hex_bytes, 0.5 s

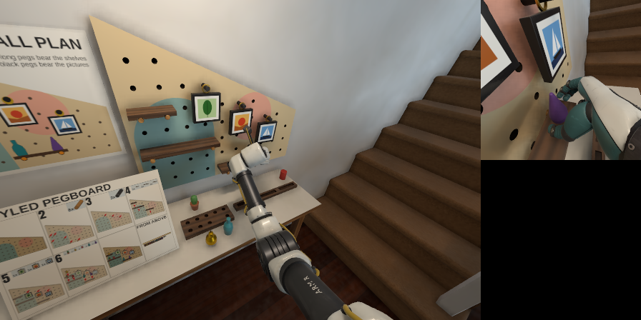R 82 439 707, -37 68 64, 87 1 49, 56, tips 15 12 124, 24 81 125, 6 84 125, -10 41 60, -22 40 54. Base. Head -30 27. Camera 645, 3 55 84, 100 -6 0

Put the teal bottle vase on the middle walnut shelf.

7A07FC7038008008006ED8008008008008008008017C181080180480A7F780380D800800800800800
